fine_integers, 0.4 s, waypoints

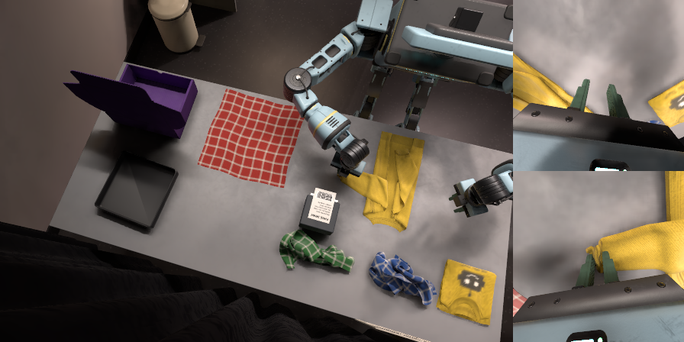R 550 -190 814, 1 0 -100, 15 99 0, 16. L 585 196 897, -1 0 -100, 86 52 -1, 33. Base. Camera 1022 -335 2142, -28 -12 -95, -29 96 -4
55037,-19035,81448,2347,31275,21,1572,58482,19593,89719,-15385,-27308,115,3260,0,0,0

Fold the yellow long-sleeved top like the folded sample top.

55144,-18530,81057,2364,31335,16,474,58555,19593,89668,-15367,-27332,97,3260,4,3,0
